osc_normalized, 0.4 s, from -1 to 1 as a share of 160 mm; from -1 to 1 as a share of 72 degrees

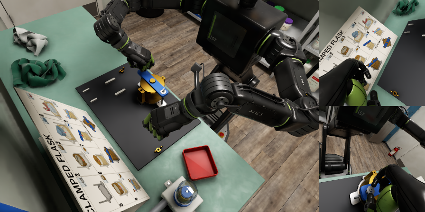R 451 -114 1014, -4 2 -100, -71 70 4, 7, tips 18 31 107, 18 61 108, 7 45 62, -10 43 56, -22 42 51. L 592 171 1076, 1 0 -100, -83 55 -1, 18, tips 16 -24 106, 17 -69 107, 7 -44 74, -10 -40 66, -21 -39 59. Base. Camera 815 365 1618, -41 -40 -82, -76 64 7

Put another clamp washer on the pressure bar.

[-0.002, 0.003, -0.022, 0.000, 0.000, 0.000, 1.00, -0.008, -0.005, 0.005, 0.000, 0.000, 0.000, 0.000, 0.000, 0.000, 0.000, 0.000, 0.000, 0.000, 0.000, 0.000, -0.002, 0.002, -0.001, 0.000, 0.000, 0.000, 0.62, 0.000, 0.000, 0.000, 0.000, 0.000, 0.000, 0.000, 0.000, 0.000, 0.000, 0.000, 0.000, 0.000, 0.000, 0.000, 0.000, 0.000, 0.000]
